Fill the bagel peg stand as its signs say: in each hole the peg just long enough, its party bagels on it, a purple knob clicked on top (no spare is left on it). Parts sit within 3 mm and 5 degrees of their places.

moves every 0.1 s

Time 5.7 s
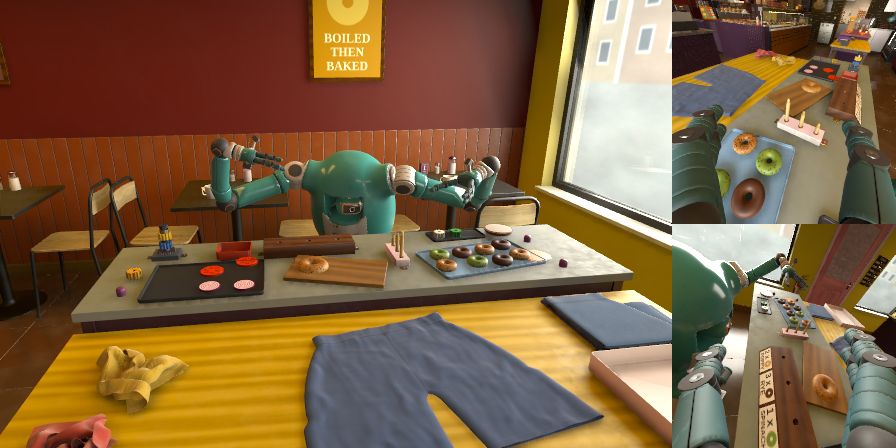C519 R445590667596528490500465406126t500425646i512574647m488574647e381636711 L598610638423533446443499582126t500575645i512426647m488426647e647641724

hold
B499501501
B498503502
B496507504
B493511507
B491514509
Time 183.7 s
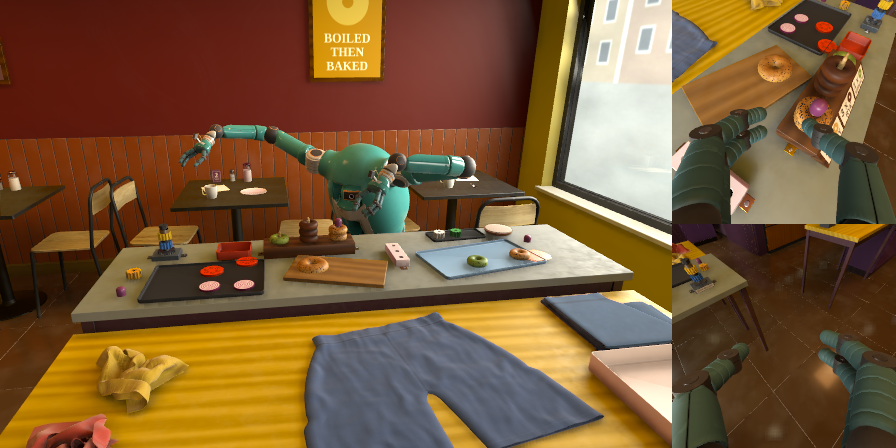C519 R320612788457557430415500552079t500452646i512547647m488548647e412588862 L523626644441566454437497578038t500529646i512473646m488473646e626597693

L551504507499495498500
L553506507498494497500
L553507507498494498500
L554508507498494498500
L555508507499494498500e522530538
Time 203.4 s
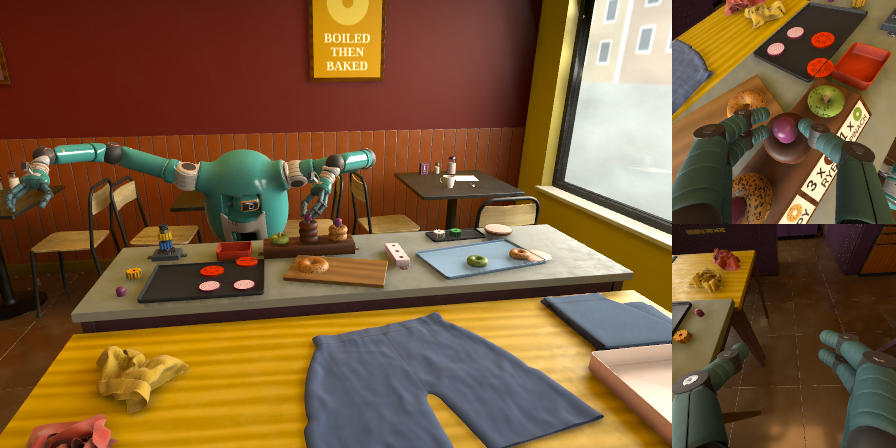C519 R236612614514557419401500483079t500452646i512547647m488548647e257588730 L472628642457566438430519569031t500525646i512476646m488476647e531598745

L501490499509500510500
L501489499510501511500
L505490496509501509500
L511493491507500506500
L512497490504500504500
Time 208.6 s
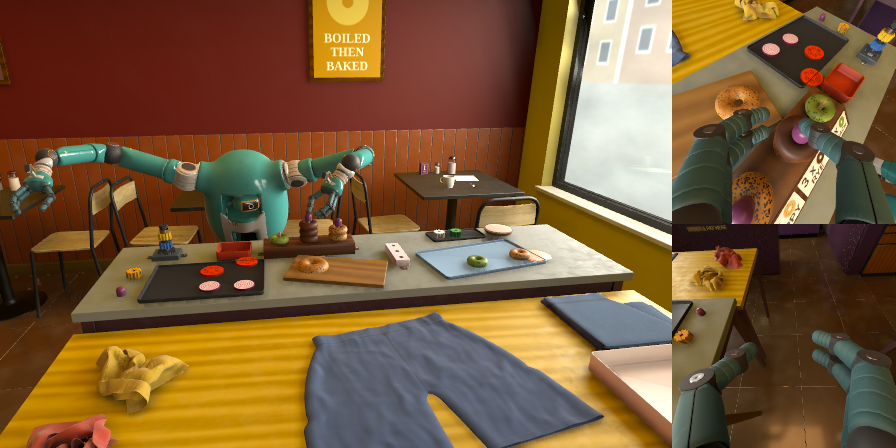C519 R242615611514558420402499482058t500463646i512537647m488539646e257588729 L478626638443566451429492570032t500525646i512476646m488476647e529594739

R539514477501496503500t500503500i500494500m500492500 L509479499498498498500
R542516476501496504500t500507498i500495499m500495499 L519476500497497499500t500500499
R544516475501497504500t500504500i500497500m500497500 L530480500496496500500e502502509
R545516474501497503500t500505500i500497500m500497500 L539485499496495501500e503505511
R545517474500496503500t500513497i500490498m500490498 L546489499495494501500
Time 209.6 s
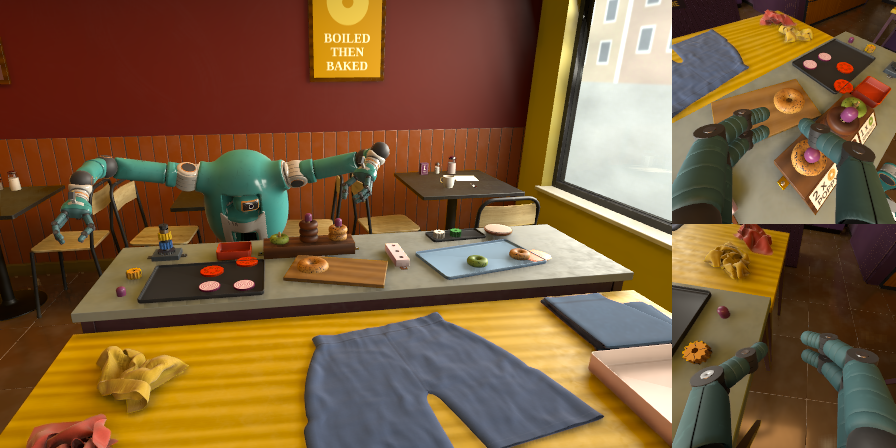C519 R289632584516562423406486469037t500473646i512527646m488527647e262597702 L512612637451558435419499559032t500525646i512476646m488476647e531599746

R544515474500496504500t500499500e516511465 L509502499499499500500
R543518474501497504500
R543517474501497504500
R543519475500497504500
R543520476500497503500
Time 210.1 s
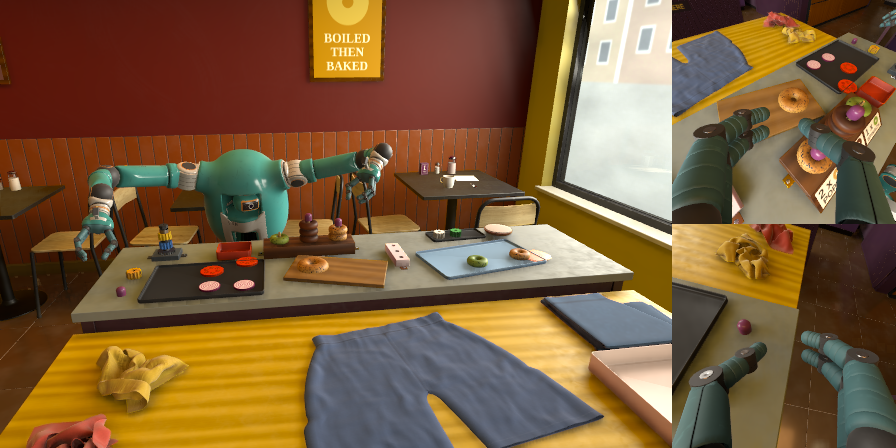C519 R313641570516564425409480463038t500472646i512527646m488527647e272604683 L514612636452557434419500559032t500525646i512476646m488476647e531599746

R542521476500497503500
R538521478500497503500
R532520482500498503500
R522516487500498502500
R513512492
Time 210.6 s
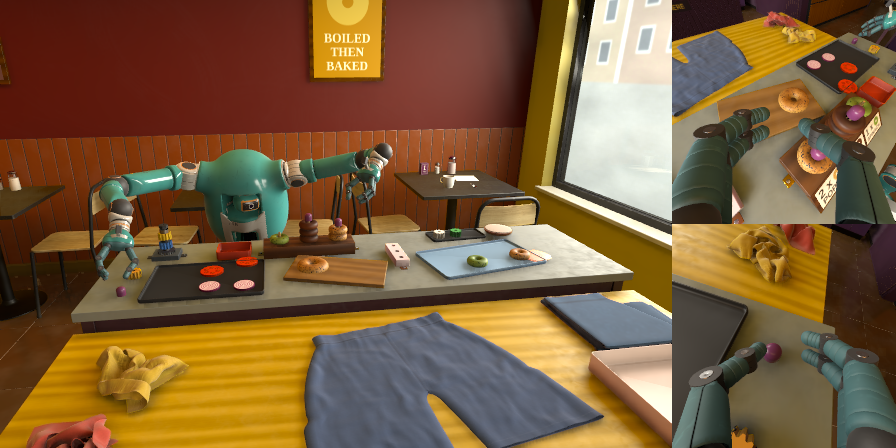C519 R331651560516565426412476459038t500472646i512527646m488527647e286611670 L514612636452557434419500558032t500525646i512476646m488476647e531599746

R506507496
R502503499
hold
hold
hold
R501505499
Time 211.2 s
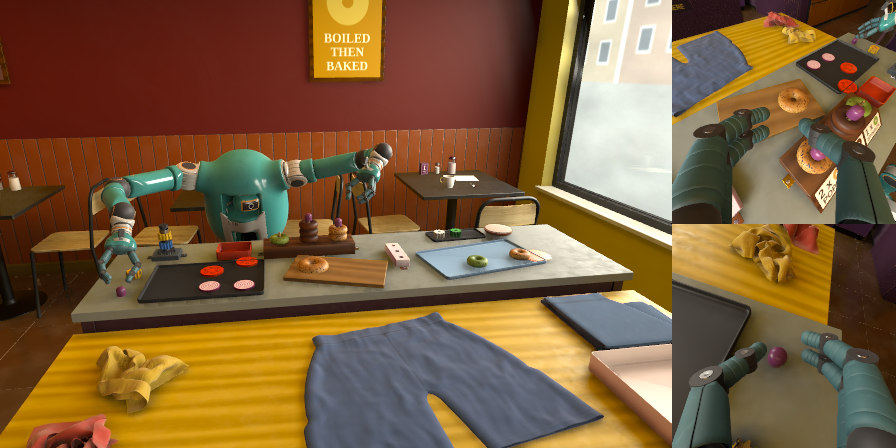C519 R333653559517565426412475459038t500472646i512527646m488527647e287612669 L514612636452557434419500559032t500525646i512476646m488476647e531599746

R502511498
R502515498
R501515498
R501513499
R501510500
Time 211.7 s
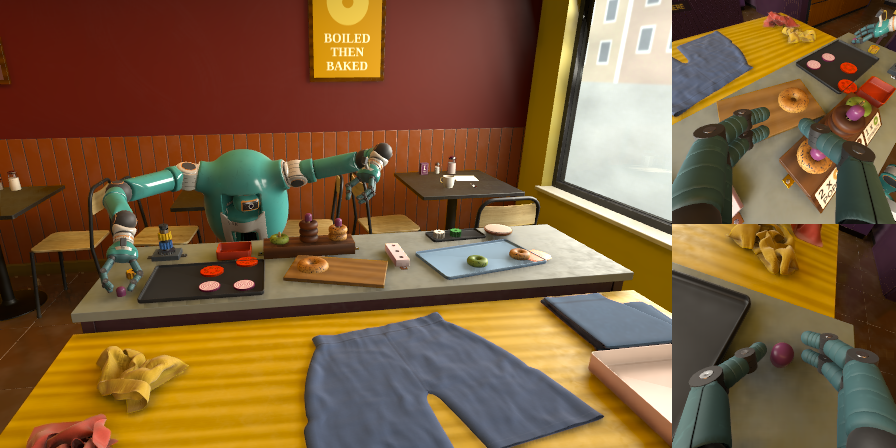C519 R334660558517565426412476459038t500472646i512527646m488527647e289615668 L514612636452557434419500559032t500525646i512476646m488476647e531599746

R500506500
hold
R500500500
Rt500505500i500496500m500495500
Ri500490500
Rt500505500i500496500m500494500
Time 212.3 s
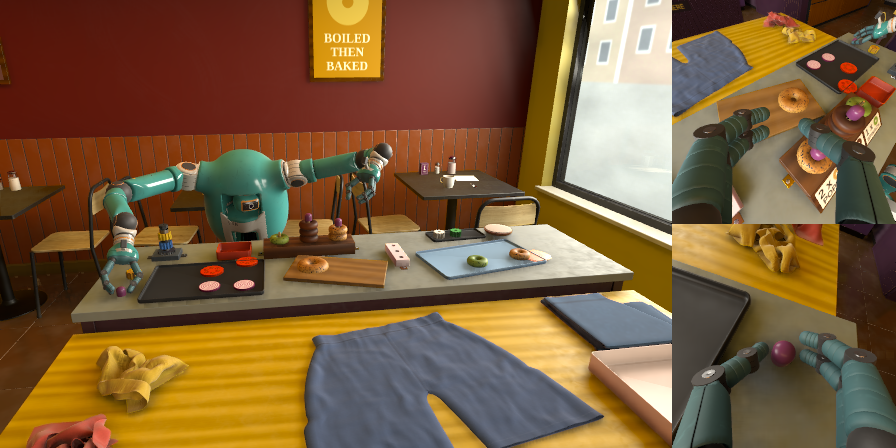C519 R334661558517565426412476459031t500475646i512523646m488524647e289616668 L514612636452557434419500559032t500525646i512476646m488476647e531599746

Rt500505500i500496500m500494500
Rt500505500i500496500m500494500
Rt500503499i500497500m500498499
Rt500506498i500495499m500496498
Rt500509496i500494498m500493497
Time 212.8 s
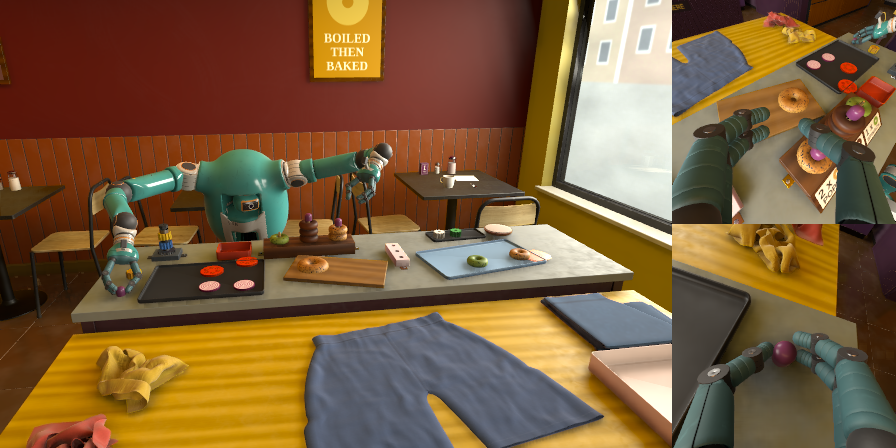C519 R334661558517565426412476459021t500481645i512517646m488520647e289616668 L514612636452557434419500559032t500525646i512476646m488476647e531599746

Rt500508497
Rt500507498i500496499m500491498
Rt500507498m500490497
hold
hold
R500492501
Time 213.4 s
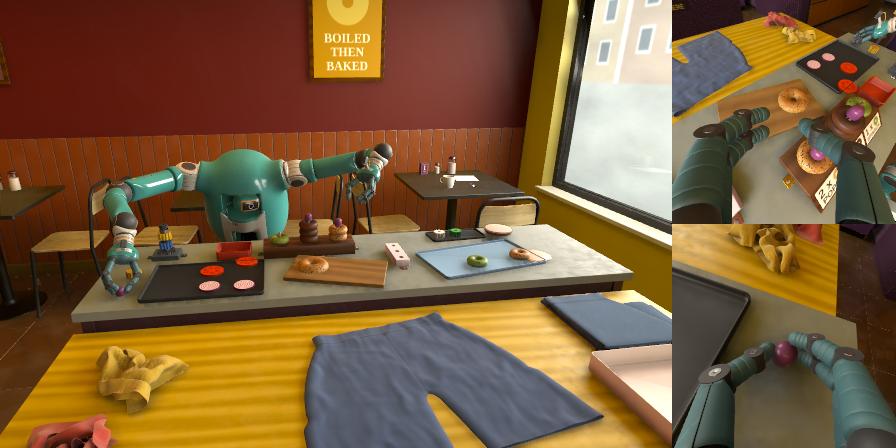C519 R334661558517565426412476459017t500482645i512513645m488520647e289616668 L514612636452557434419500559032t500525646i512476646m488476647e531599746

R503483502t500506498
R512476508500498501500m500491497
R521475516500495501500i500499500e496484503
R530478522500494500500m500491498
R536483526500493500500
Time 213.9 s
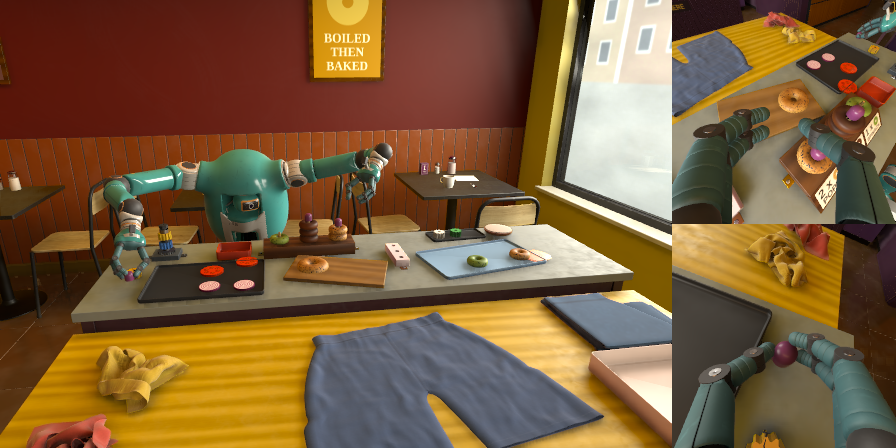C519 R342650564521565427415475454017t500482645i512513645m488520647e287609669 L514612636452557434419500559032t500525646i512476646m488476647e531599746

R540488529500492500500
R541491530500491500500t500505499m500492498
R542493531501491500500t500504499m500493498
R543493531501491500500
R544494531500491500500t500504499i500500499m500494498
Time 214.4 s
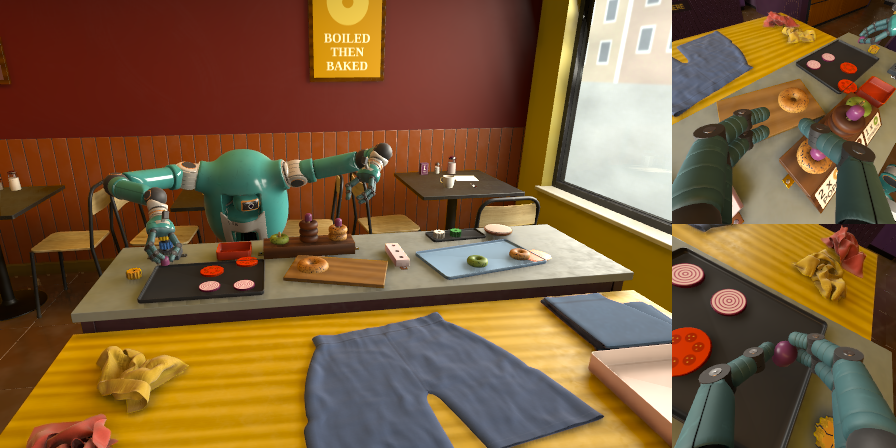C519 R365645581532565431423475441017t500482645i512513645m488520647e288607669 L514612636452557434419500559032t500525646i512476646m488476647e531599746

R544494531500491500500t500503499i500501500m500495498e508495495
R543494531500491500500e510494494
R543494531500491500500m500494498 L500500500
R543494531501491500500t500504499i500499500m500493498
R543494531501491500500
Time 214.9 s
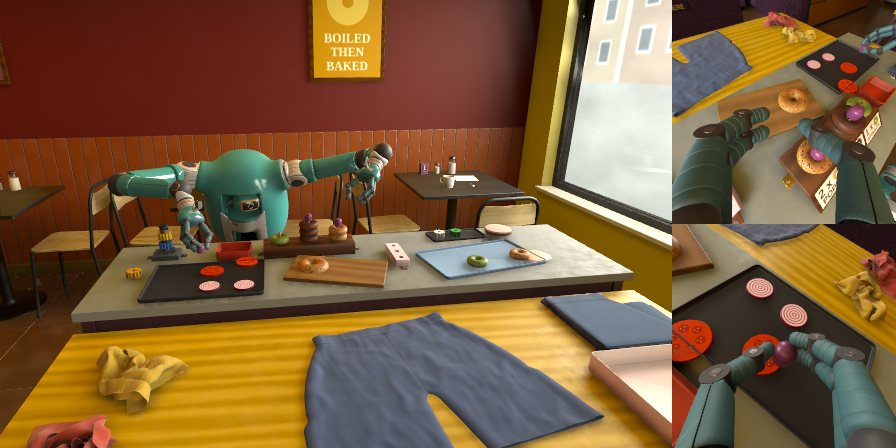C519 R386642596542565436433474430018t500482645i512514645m488520647e294605665 L514612636452557434419500559032t500525646i512476646m488476647e531599746

R543494531500491500500t500505499m500492498
R543494531500491500500
R543493531500491499500m500494499e524495490
R543494531500491499500t500504499
R544495531500491500500t500503499i500501500m500495498
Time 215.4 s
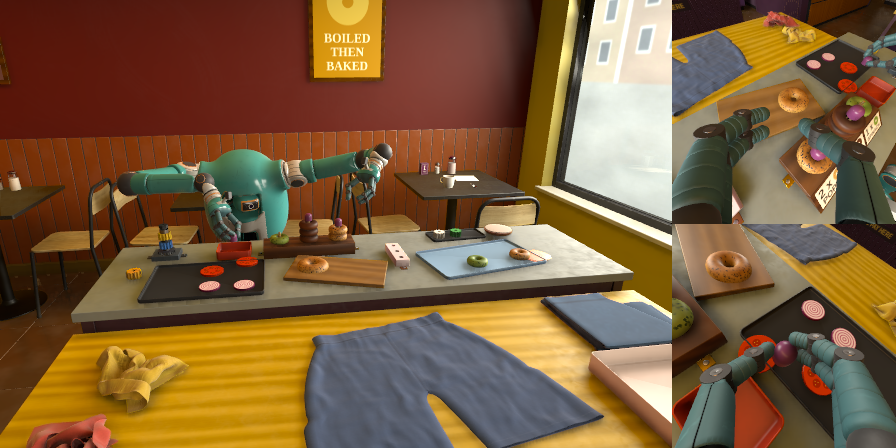C519 R410638613552564444445475420018t500482646i512514645m488520647e307604659 L514612636452557434419500559032t500525646i512476646m488476647e531599746

R543496530500491500500t500502499m500495498
R539499528500492500500t500501500i500502501m500496499
R534500525500493500500
R526502518501494500500t500503499i500500501m500495498
R517503512501496500500t500503499m500496499
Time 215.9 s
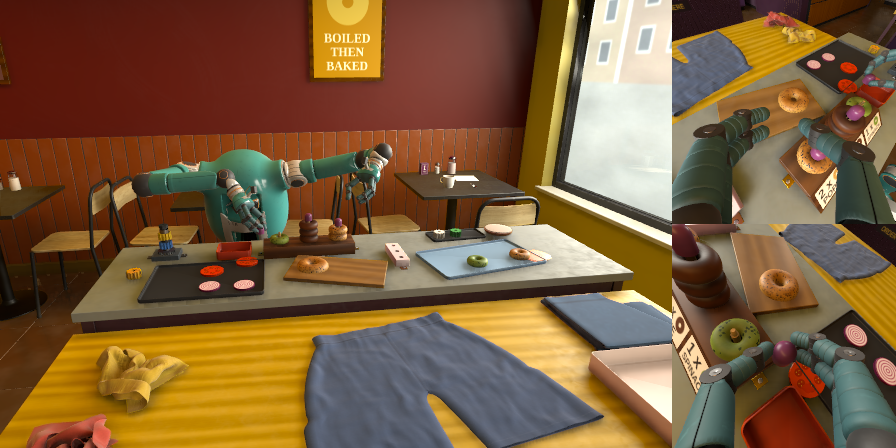C519 R432637629560565453458475413020t500481646i512515646m488519647e321604655 L514612636452557434419500558032t500525646i512476646m488476647e531599746

R508502506t500502499
Ri500501499m500497499
hold
Ri500501500m500497499
Rt500503499i500499500m500496499
Rt500505498i500498499m500494498
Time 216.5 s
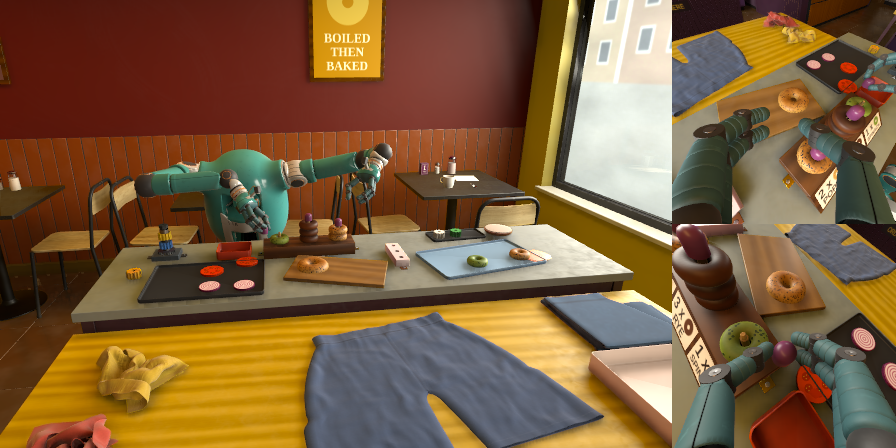C519 R434638631561565454460475412020t500481646i512516646m488519647e323604655 L514612636452557434419500559032t500525646i512476646m488476647e531599746

Rt500506498
hold
Ri500499500m500493498
Ri500498500
R501500501
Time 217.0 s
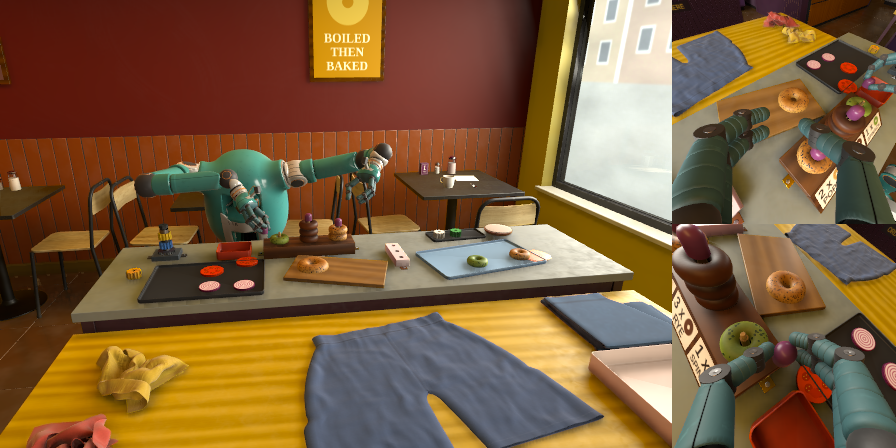C519 R434638631561565454460475412018t500482645i512513645m488519647e323604655 L514612636452557434419500559032t500525646i512476646m488476647e531599746

R506500504
R513501508
R518501512
R520501513t500504499i500501500m500494498e522496499
R520501513
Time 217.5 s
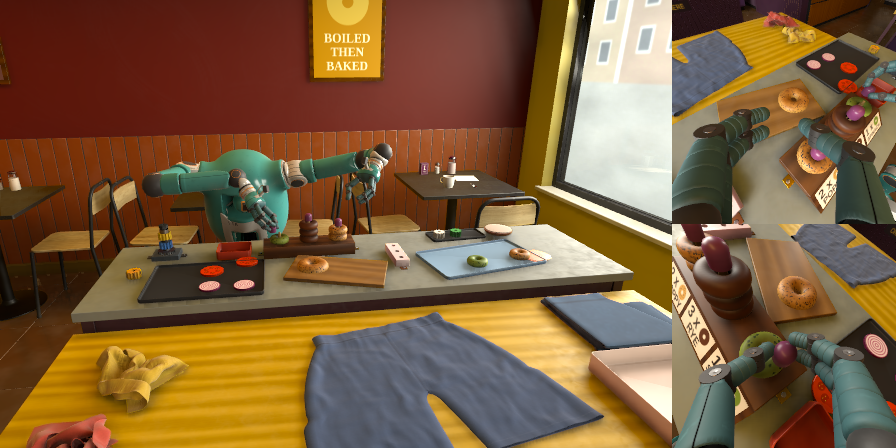C519 R441638635561565454460475412018t500482645i512513645m488519647e330604654 L514612636452557434419500558032t500525646i512476646m488476647e531599746

R518502512
R512504508
R505506503t500504499
R501507500
R500507500
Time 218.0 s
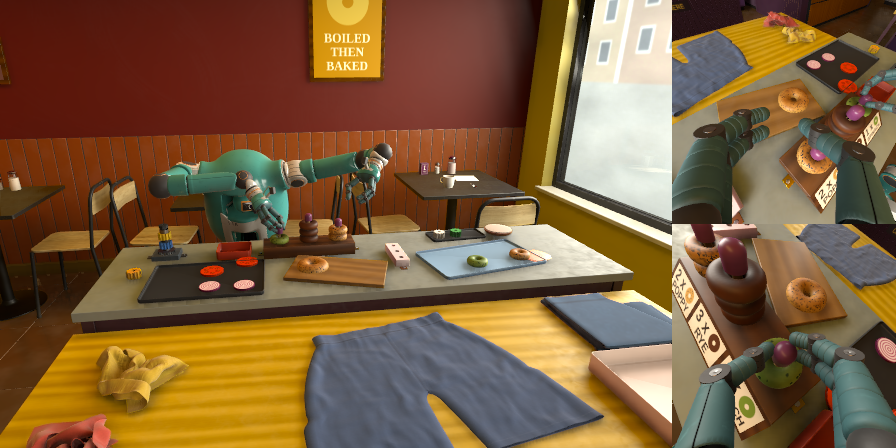C519 R446641639561565454459475412018t500481645i512514645m488519647e336605654 L514612636452557434419500559032t500525646i512476646m488476647e531599746

R500506501
R499506501
hold
hold
hold
Rt500502499m500497499
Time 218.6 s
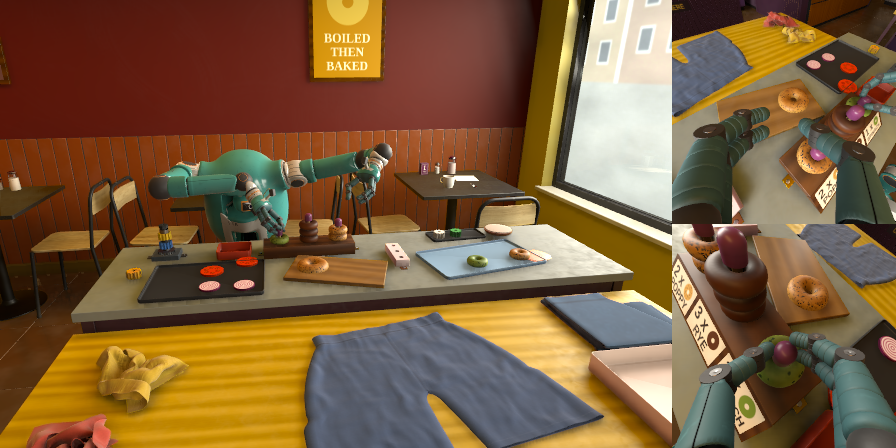C519 R446642639561565454459475412018t500482645i512514645m488520647e336606654 L514612636452557434419500559032t500525646i512476646m488476647e531599746

Rt500499500m500499500
R500501499t500498500i500502500m500501500
Rt500497500i500503500m500503500
Rt500496500i500505500m500504500
hold
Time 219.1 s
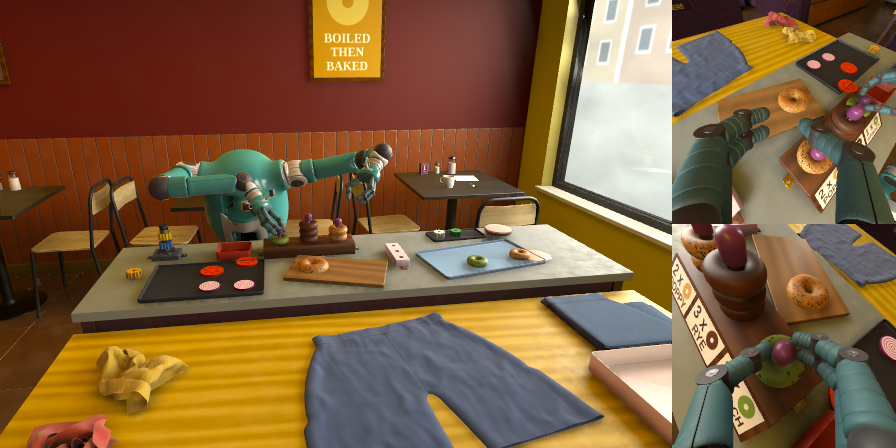C519 R446643639561565454460475412026t500477646i512518645m488523647e336606654 L514612636452557434419500559032t500525646i512476646m488476647e531599746

Ri500505501m500501500
Rt500499500i500504501
Rt500499500
Ri500502501
R500499500501500500500
R500497500503500498500i500501500
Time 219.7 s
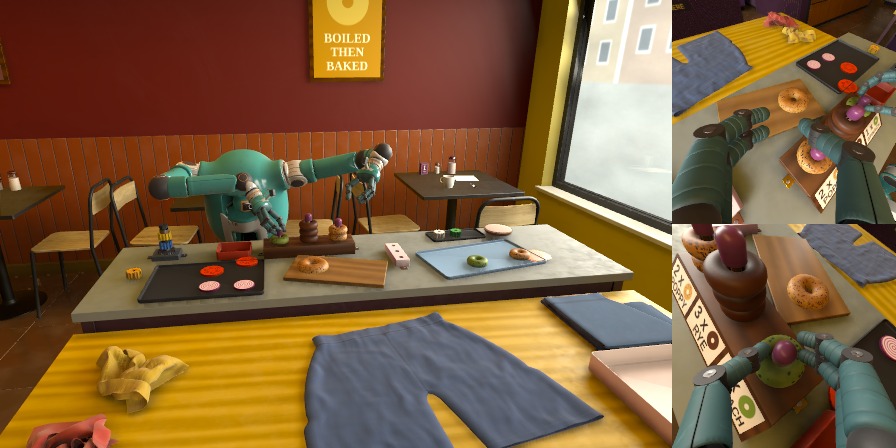C519 R446642639561565455460476412030t500476646i512523647m488524647e336606654 L514612636452557434419500559032t500525646i512476646m488476647e531599746

R500494499507500496500
R499491498511500495500
R499488498513500494500
R499488498513500494500
R496490495512500494500
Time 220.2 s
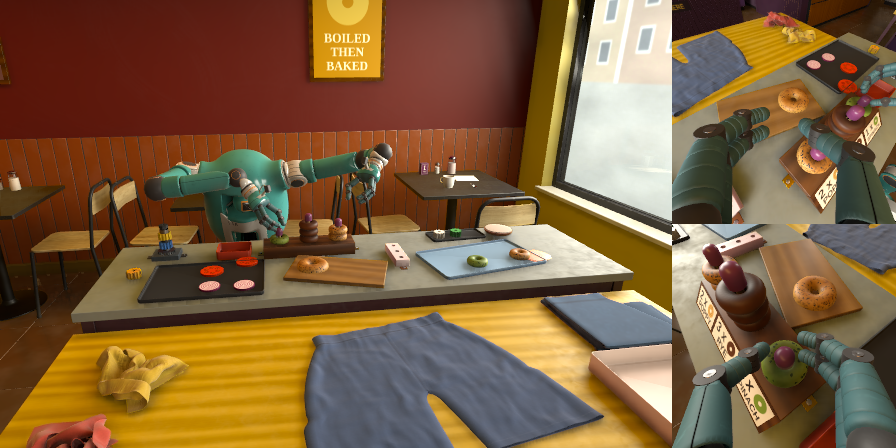C519 R446637638567567469458499409030t500476646i512523646m488524647e332607654 L514612636452557434419500559032t500525646i512476646m488476647e531599746

R491493489508500496500
R490498486504500498500
R493502490
R496504494
hold
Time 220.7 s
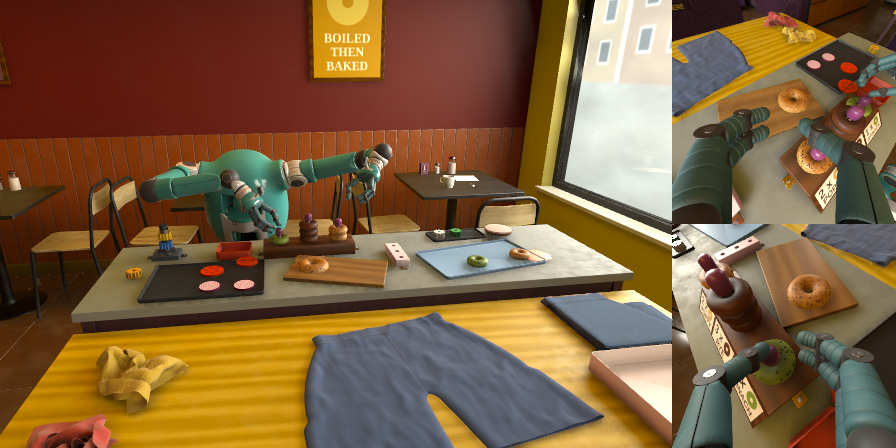C519 R442637633569567472458506409030t500476646i512523646m488524647e327609654 L514612636452557434419500559032t500525646i512476646m488476647e531599746

hold
R500500500
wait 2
R500503499
R500506499
R500508499
R500509499
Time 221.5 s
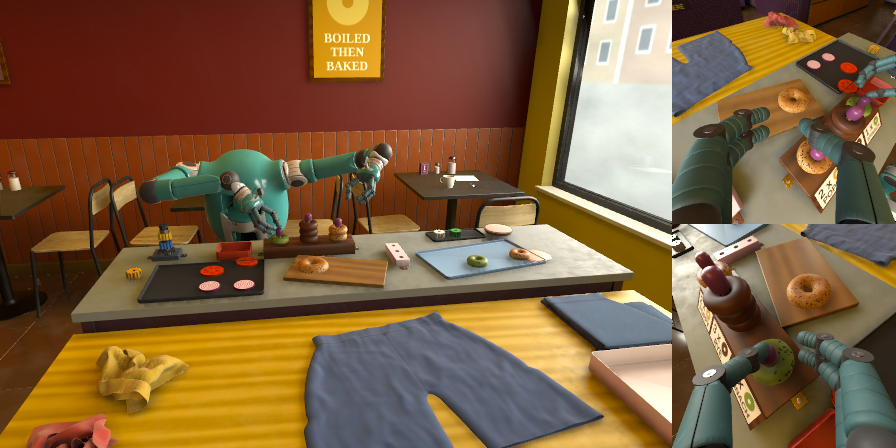C519 R442638633570566472458506409030t500476645i512523646m488524647e327610654 L514612636452557434419500559032t500525646i512476646m488476647e531599746

R499513499
R499516498
R498518498
R498519498
hold
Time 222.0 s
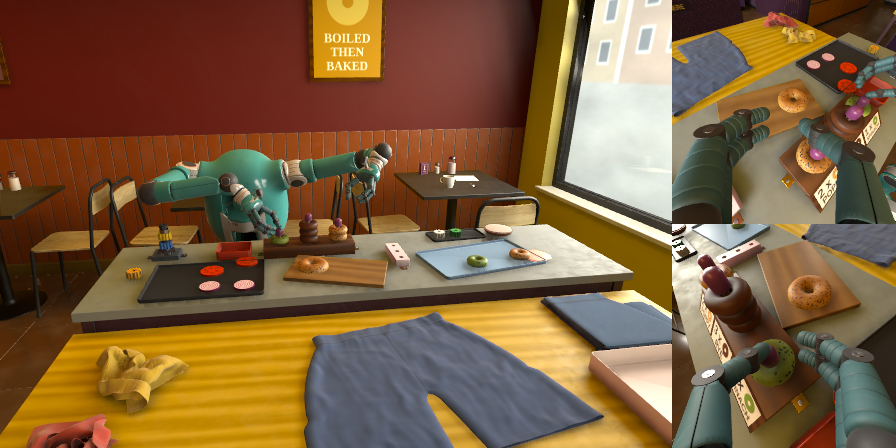C519 R442639633572564473459507409030t500476645i512523646m488524647e326612654 L514612637452557434419500559032t500525646i512476646m488476647e531599746

hold
R499512498
R499504499t500494502i500506500m500505500
R498492501t500484501i500514500m500513499
R497479505t500480501i500514500m500513500
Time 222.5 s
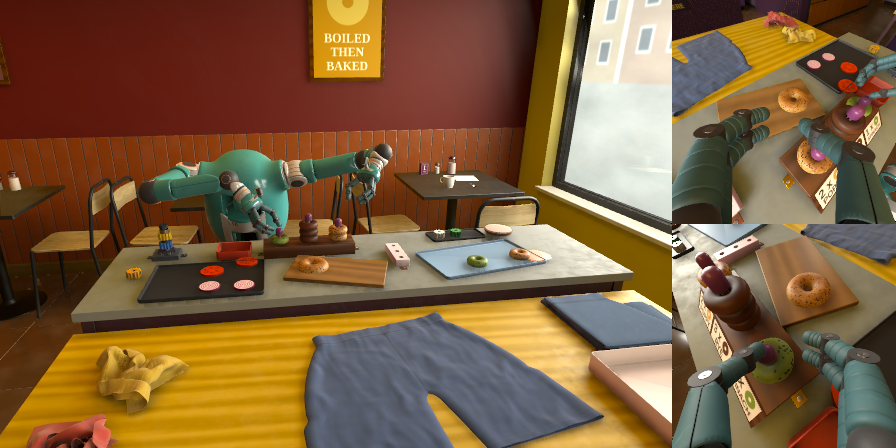C519 R441636633570567473458507409048t500466646i512531647m488531647e326610654 L514613636452557434419500559032t500525646i512476646m488476647e531599746

R491466511t500488500e493475503
R485463516t500497499
R484466516t500502499m500502500
R486473513
R490478510
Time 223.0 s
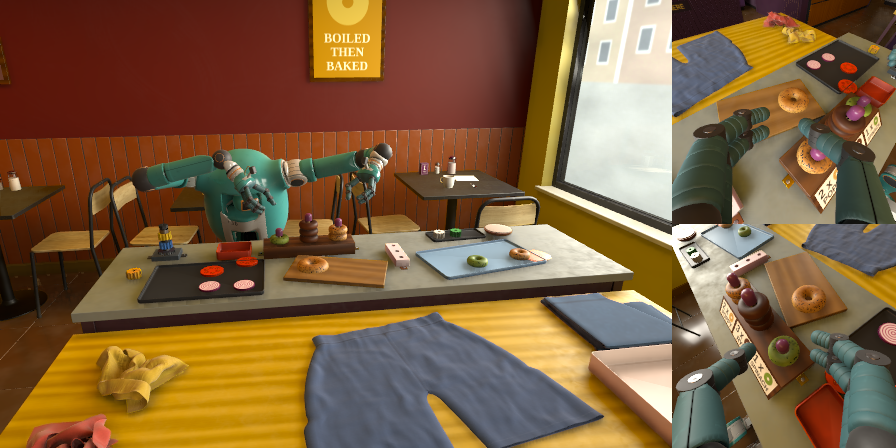C519 R434619640569567472458506409060t500460645i512538646m488538647e321599656 L514612636452557434419500559032t500525646i512476646m488476647e531598747

R493485507t500501500
R496493503
R499498501
hold
hold
L497506503
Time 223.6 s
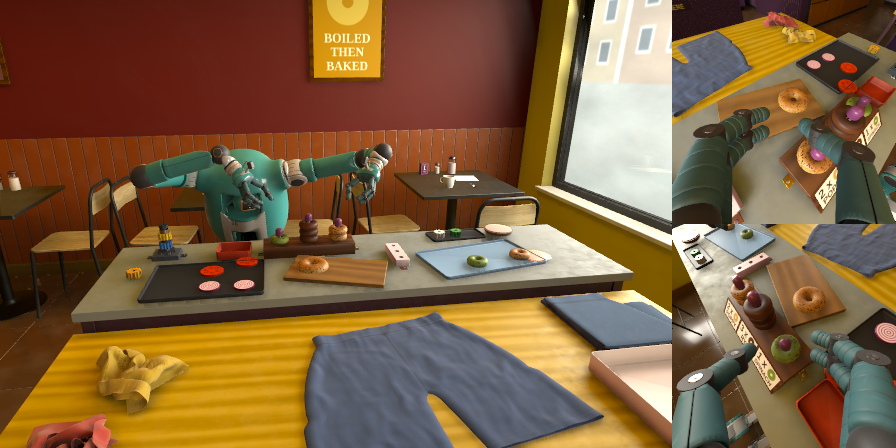C519 R433616642569567472458506409060t500461645i512538646m488538647e320597657 L514612636452557434419500559032t500525646i512476646m488476647e531598747

L492513505
L488521509501499501500
L485526511501499502500
L485528511501499502500
L486527510501499501500
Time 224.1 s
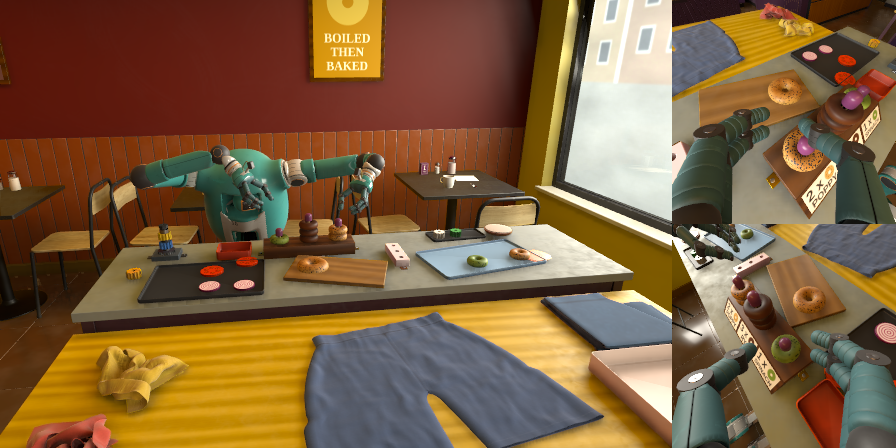C519 R433616642569567472458506409060t500461645i512538646m488538647e320597657 L507625641452557434418497557032t500525646i512476646m488476647e532604753

L491521506
L496515503
L499508501
hold
hold
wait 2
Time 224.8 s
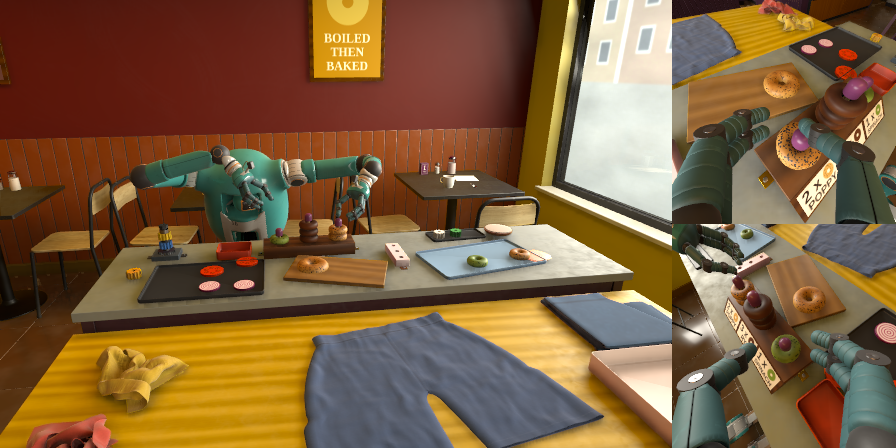C519 R433616642569567472458506409060t500461645i512538646m488538647e320597657 L505630643452557434418497557032t500525646i512476646m488476647e533606756

L500503501
L500506502
L501507502
L501507501
L500506500
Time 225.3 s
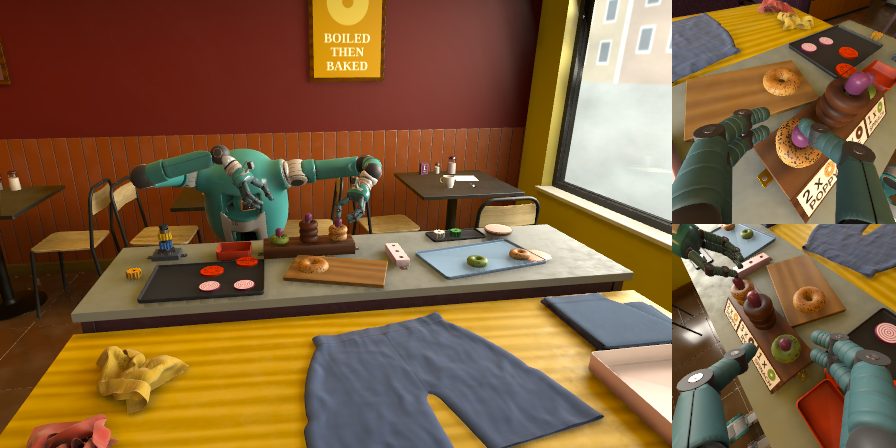C519 R433616642569567472458506409060t500461645i512538646m488538647e320597657 L505632643452557433418497557031t500525646i512476646m488476647e533607757

L499506499
L499507498501500500500
L499507498
hold
hold
hold
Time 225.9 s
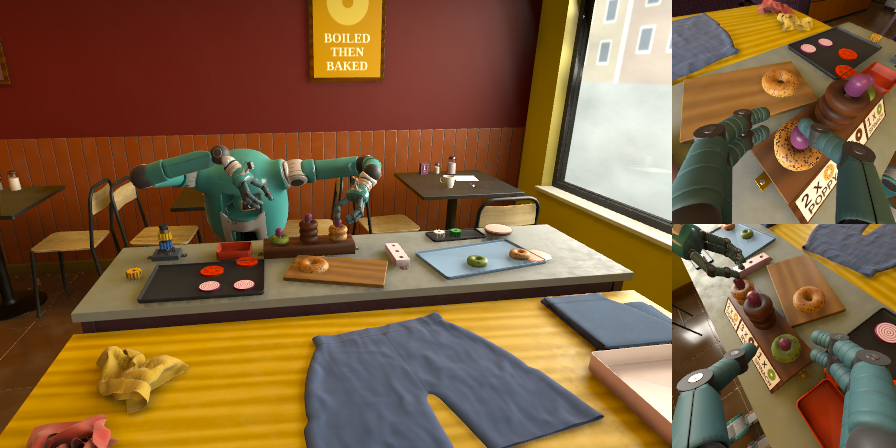C519 R433616642569567472458506409060t500461645i512538646m488538647e320597657 L504633643451556433418496557031t500525645i512476646m488476647e533607756

L501503500
L501500501
L501496501
L502494501
L504493501
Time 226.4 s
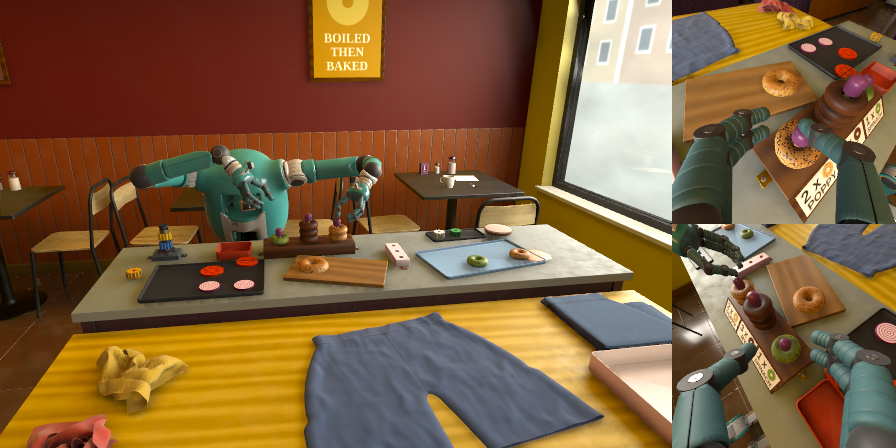C519 R433616642569567472458506409060t500461645i512538646m488538647e320597657 L504632643451557434418496557032t500525646i512476646m488476647e533607756

L505494501
L504497500
hold
L500500500
hold
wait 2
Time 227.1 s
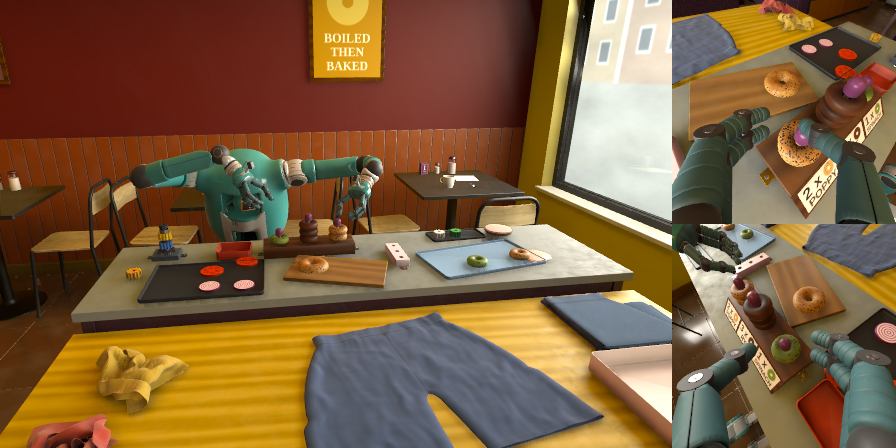C519 R433616642569567472458506409060t500461645i512538646m488538647e320597657 L506630643452557434418497557032t500525646i512476646m488476647e533607756

L500493500t500508500i500492500m500492500
L501485502t500514500i500486500m500486500
L505477508i500487500
L509472514
L513472518
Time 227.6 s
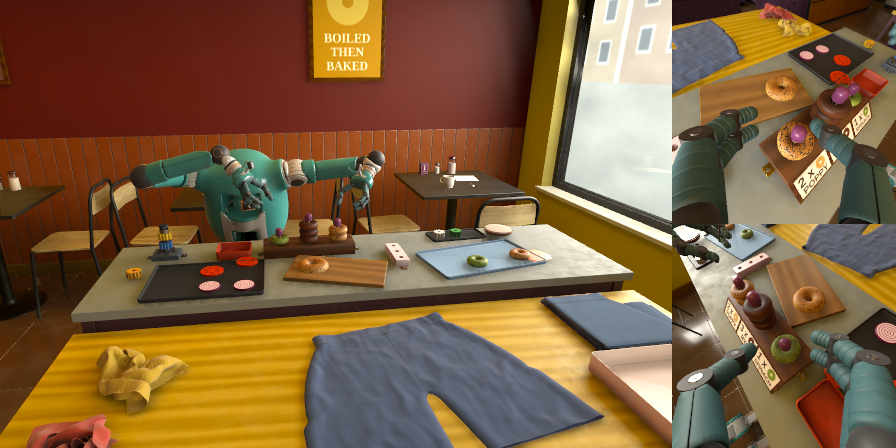C519 R433616642569567472458506409060t500461645i512538646m488538647e320597657 L508621647452557434418497557058t500538646i512463647m488464647e533608757

L514476520
L511482516
L507488511
L503494505
hold
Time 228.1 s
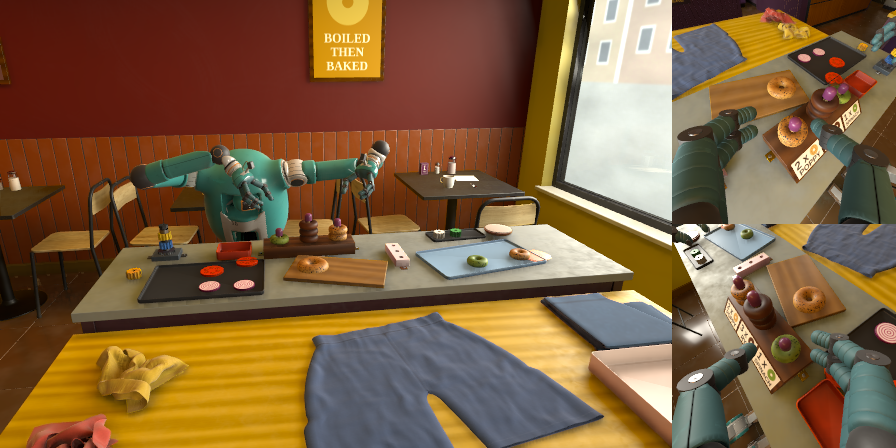C519 R433616642569567472458506409060t500461645i512538646m488538647e320597657 L513612654452557434418497557059t500539646i512462647m488463647e533610760

hold
hold
hold
hold
hold
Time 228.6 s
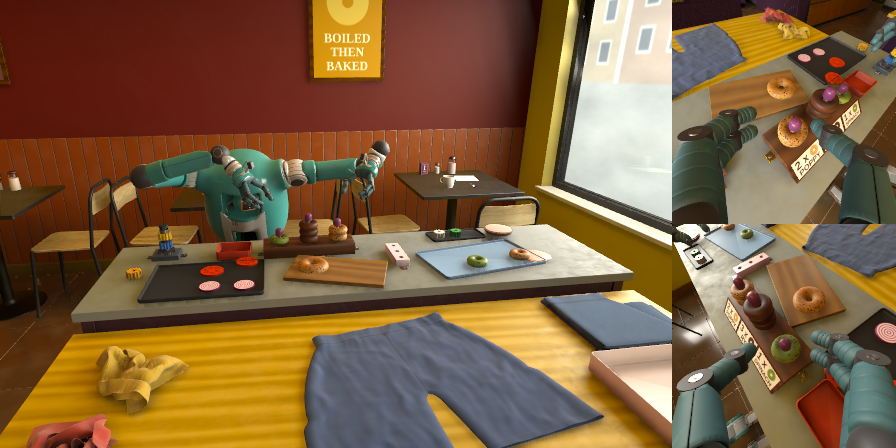C519 R433616642569567472458506409060t500461645i512538646m488538647e320597657 L513612654452557434418497557059t500539646i512462647m488463647e533610760

hold
hold
hold
hold
hold
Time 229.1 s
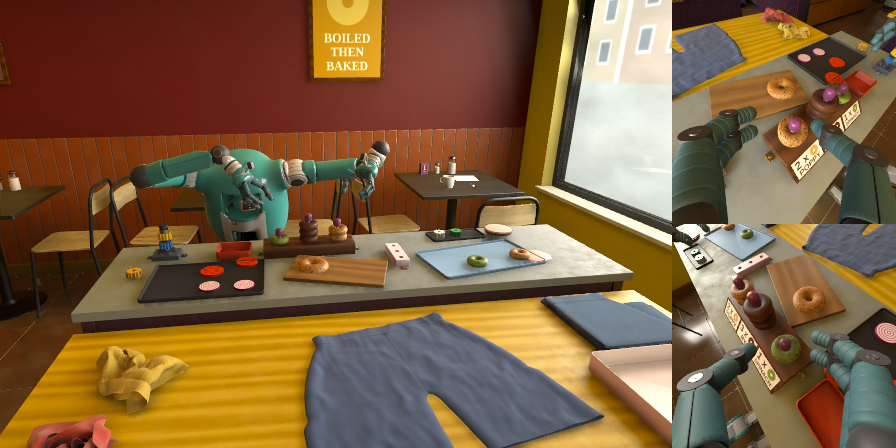C519 R433616642569567472458506409060t500461645i512538646m488538647e320597657 L513612654452557434418497557059t500539646i512462647m488463647e533610760

done
